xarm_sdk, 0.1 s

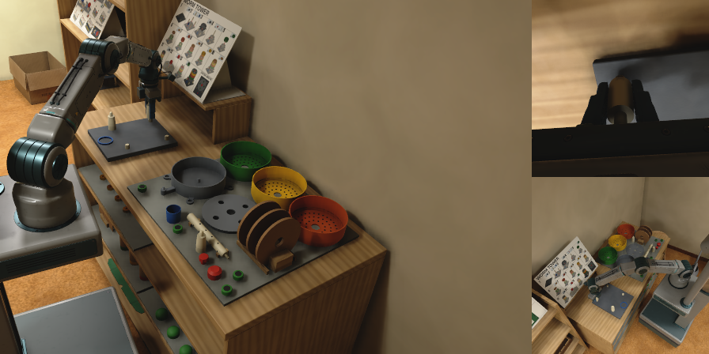R 503 517 56, 0 0 -100, 7 -100 0, 27. Camera 21 -1099 942, 45 69 -57, 87 -48 11
arm.set_servo_cartesian([502.5, 517.2, 56.3, -179.7, 0.1, 3.9])
arm.set_gripper_position(208)

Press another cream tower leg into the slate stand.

arm.set_servo_cartesian([502.6, 517.5, 50.0, -179.7, 0.1, 3.9])
arm.set_gripper_position(117)
